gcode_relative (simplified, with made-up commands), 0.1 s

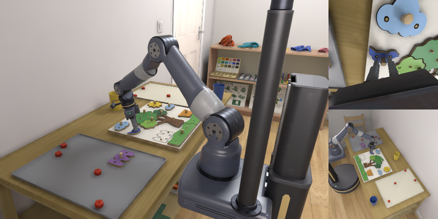R 536 -191 871, -21 -12 -97, 50 -87 0, 25. Base. Camera -74 774 1449, 39 -83 -39, -90 -43 1

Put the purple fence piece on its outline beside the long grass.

G91 G1 X-0.9 Y3.4 Z9.2 A0.1 B-0.2 C-0.2 S25.1
